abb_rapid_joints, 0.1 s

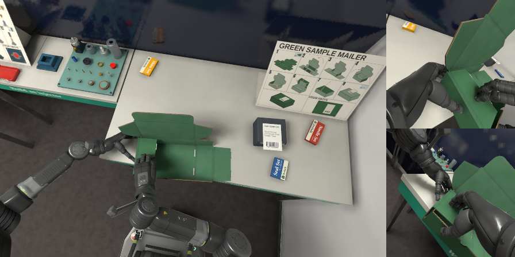R joints 38 13 -68 113 -2 -81 52, 418 68 881, 27 6 -96, 89 38 27, 66, tips 15 6 125, 21 88 126, 4 87 125, -12 87 122, -27 86 110. L joints 40 45 -59 80 124 -32 0, 508 125 854, -18 -88 -45, -98 16 8, 94, tips 13 8 124, 21 -101 125, 4 -101 125, -13 -101 122, -28 -100 105. Torso joints 325. Base. Camera 328 -133 1715, 33 6 -94, 18 -98 0
T_ROB_R: MoveAbsJ [37.9,13.2,-68.4,112.9,-2.5,-80.6,51.6], vmax, fine, tool0;
T_ROB_R: g_MoveTo 65.8;
T_ROB_R: Set_thumb [14.8,6.4,124.9];
T_ROB_R: Set_index [21.2,87.7,125.7];
T_ROB_R: Set_middle [3.9,86.7,125.4];
T_ROB_R: Set_ring [-12.5,87.3,121.6];
T_ROB_R: Set_little [-27.1,86.5,110.0];
T_ROB_L: MoveAbsJ [39.9,45.1,-58.7,79.7,124.4,-31.5,-0.3], vmax, fine, tool0;
T_ROB_L: g_MoveTo 93.6;
T_ROB_L: Set_thumb [13.4,7.7,124.2];
T_ROB_L: Set_index [20.6,-101.4,124.9];
T_ROB_L: Set_middle [3.7,-100.6,125.2];
T_ROB_L: Set_ring [-12.8,-100.7,121.6];
T_ROB_L: Set_little [-28.2,-99.6,104.9];
Set_torso [324.7];
Set_base [0.0,0.0,0.0];

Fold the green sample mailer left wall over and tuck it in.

T_ROB_R: MoveAbsJ [38.4,13.5,-73.8,113.4,-11.0,-80.1,51.7], vmax, fine, tool0;
T_ROB_R: g_MoveTo 68.2;
T_ROB_R: Set_thumb [14.9,5.5,124.3];
T_ROB_R: Set_index [21.2,88.1,125.2];
T_ROB_R: Set_middle [3.9,87.7,125.5];
T_ROB_R: Set_ring [-12.4,87.9,121.6];
T_ROB_R: Set_little [-27.7,89.7,108.7];
T_ROB_L: MoveAbsJ [40.5,45.1,-59.1,79.4,124.3,-31.6,0.8], vmax, fine, tool0;
T_ROB_L: Set_thumb [15.4,8.0,124.4];
T_ROB_L: Set_index [21.6,-100.6,125.4];
T_ROB_L: Set_middle [3.7,-100.4,125.2];
T_ROB_L: Set_ring [-12.7,-100.9,121.6];
T_ROB_L: Set_little [-28.3,-99.8,104.7];
